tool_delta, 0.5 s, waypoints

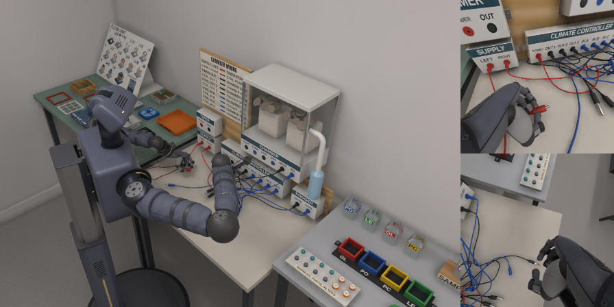R 3 1103 1151, -13 78 61, 38 61 -69, 9, tips 18 30 106, 18 64 108, 7 43 74, -10 40 66, -22 39 60. L -202 1300 1541, 32 86 -39, -68 -9 -73, 0, tips 18 -36 105, 19 -58 107, 7 -44 63, -10 -41 56, -22 -42 51. Base. Camera 2133, 1 61 79, 100 -1 0

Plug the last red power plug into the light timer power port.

R500500500500500500501t500501500i500500500m500500500r500500500l501501500 L512487423490510434499t503479485i505522484m500499500r499498499l500499499 B500500500
